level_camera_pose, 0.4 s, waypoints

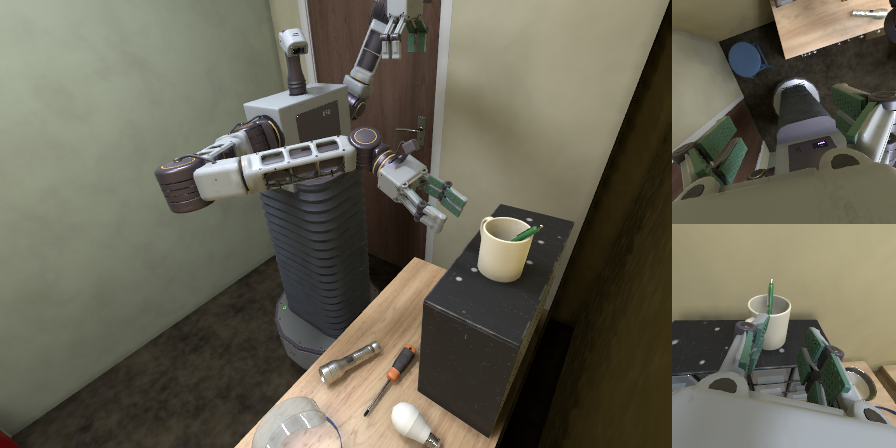R 178 340 528, 61 35 -72, -79 19 -58, 48. L 171 112 947, 0 100 0, -65 0 -76, 112. Camera 1563, -6 55 83, 99 10 0
R544585382561535428421519442048 L543528487500600500435500424112

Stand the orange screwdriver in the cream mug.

R531605386541560431409534476048 L542528487500600500435500424112
